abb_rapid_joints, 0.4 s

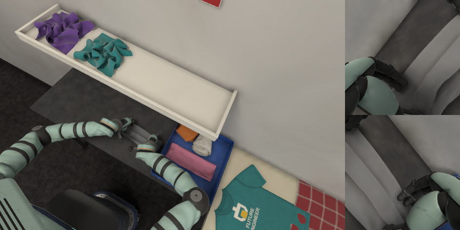R joints 84 44 -90 101 58 -73 109, 545 -78 814, 1 0 -100, 100 10 1, 41, tips 13 13 104, 18 66 105, 3 66 105. L joints 52 31 -46 98 51 -93 80, 558 80 815, 1 0 -100, -99 14 -1, 41, tips 13 -13 105, 18 -66 106, 4 -65 105. Torso joints 215. Base. Camera 268 -220 1776, 45 11 -89, 46 -88 12
T_ROB_R: MoveAbsJ [83.6,44.4,-90.5,101.4,58.4,-72.8,109.1], vmax, fine, tool0;
T_ROB_R: g_MoveTo 40.7;
T_ROB_R: Set_thumb [12.5,12.9,104.3];
T_ROB_R: Set_index [17.5,65.8,105.3];
T_ROB_R: Set_middle [3.5,66.4,105.2];
T_ROB_L: MoveAbsJ [52.0,31.4,-45.9,97.7,51.3,-93.0,79.5], vmax, fine, tool0;
T_ROB_L: g_MoveTo 40.6;
T_ROB_L: Set_thumb [12.6,-12.7,104.6];
T_ROB_L: Set_index [17.6,-66.3,105.8];
T_ROB_L: Set_middle [3.6,-65.5,105.2];
Set_torso [215.0];
Set_base [0.0,0.0,0.0];

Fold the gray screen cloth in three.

T_ROB_R: MoveAbsJ [83.4,44.5,-90.5,102.1,58.3,-73.4,109.7], vmax, fine, tool0;
T_ROB_R: g_MoveTo 55.4;
T_ROB_R: Set_thumb [12.5,5.8,104.3];
T_ROB_R: Set_index [17.5,75.7,104.8];
T_ROB_R: Set_middle [3.4,78.5,104.2];
T_ROB_L: MoveAbsJ [52.0,31.4,-46.0,97.6,51.2,-92.8,79.5], vmax, fine, tool0;
T_ROB_L: g_MoveTo 58.6;
T_ROB_L: Set_thumb [12.6,-2.6,104.5];
T_ROB_L: Set_index [17.6,-74.3,105.2];
T_ROB_L: Set_middle [3.6,-78.6,104.9];
Set_base [0.0,0.2,0.0];
